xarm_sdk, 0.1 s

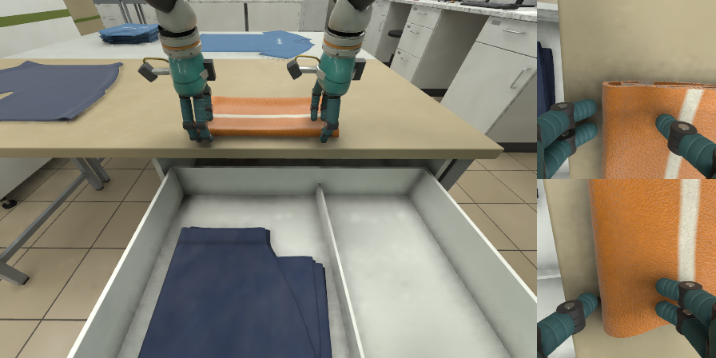R 603 -116 215, 18 0 -98, 98 0 18, 52, tips 0 -35 145, 12 34 146, -12 34 147. L 604 135 214, 18 0 -98, 98 1 18, 52, tips 0 35 145, 12 -34 146, -12 -34 146. Base. Head 0 43. Camera 191 0 437, 73 0 -68, 0 -100 0
right.set_servo_cartesian([603.5, -115.9, 214.5, 169.8, 0.3, 90.2])
right.set_gripper_position(348)
right.move_thumb(0.0, -34.9, 145.4)
right.move_index(11.5, 33.8, 146.5)
right.move_middle(-11.5, 33.8, 146.9)
left.set_servo_cartesian([604.0, 134.8, 213.5, 169.9, 0.3, 90.2])
left.set_gripper_position(349)
left.move_thumb(0.0, 34.9, 145.1)
left.move_index(11.5, -34.1, 146.5)
left.move_middle(-11.5, -33.9, 146.1)
base.move(0.0, 0.0, 0.0)
head.move(0.0, 42.9)

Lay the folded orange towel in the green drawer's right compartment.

right.set_servo_cartesian([605.0, -115.9, 214.0, 169.8, 0.3, 90.2])
right.set_gripper_position(287)
right.move_thumb(0.0, -29.9, 145.4)
right.move_index(11.5, 28.8, 146.5)
right.move_middle(-11.5, 28.8, 146.9)
left.set_servo_cartesian([605.6, 134.8, 213.5, 170.0, 0.3, 90.3])
left.set_gripper_position(291)
left.move_thumb(0.0, 29.9, 145.1)
left.move_index(11.5, -29.1, 146.5)
left.move_middle(-11.5, -29.9, 146.1)
base.move(-0.1, 0.1, 0.0)
